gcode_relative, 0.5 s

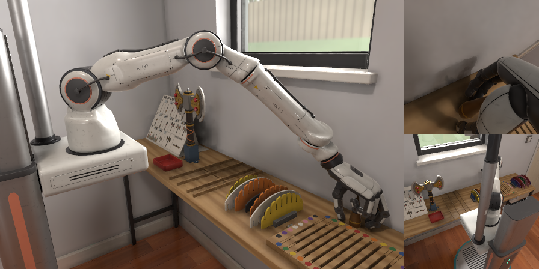R 687 -489 24, 0 0 -100, 50 -87 0, 52, tips 22 30 177, 34 103 178, 9 103 178, -14 57 94, -30 55 84. Base. Camera -131 -900 555, 52 80 -29, 83 -55 -4

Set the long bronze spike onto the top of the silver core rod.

G91 G1 X0.7 Y0.2 Z-1.0 A0.0 B0.0 C0.0 S42.9
M100 (thumb) 0.1 5.4 0.0
M100 (index) 0.0 -5.3 0.1
M100 (middle) 0.0 -4.7 0.0
